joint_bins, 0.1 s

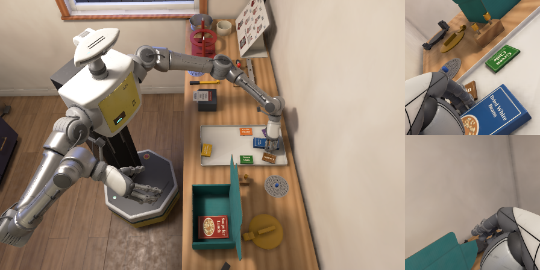R joints 24 80 22 132 -104 74 -88, 492 -270 1333, 44 65 -62, 87 -47 14, 104, tips 9 -10 133, 25 112 135, 7 113 135, -11 113 131. L joints 56 51 -57 58 110 -58 -64, 743 367 882, 3 1 -100, -41 91 -1, 59, tips 12 -13 134, 25 -88 135, 6 -88 136, -11 -89 131. Torso joints 795. Base. Camera 841 -523 2194, -28 48 -83, 87 50 0

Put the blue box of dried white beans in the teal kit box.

128 128 128 128 128 128 128 255 128 128 128 128 128 128 128 128 128 128 128 128 128 128 128 128 128 128 128 97 128 126 128 128 121 128 128 126 128 128 126 128 128 128 128 128
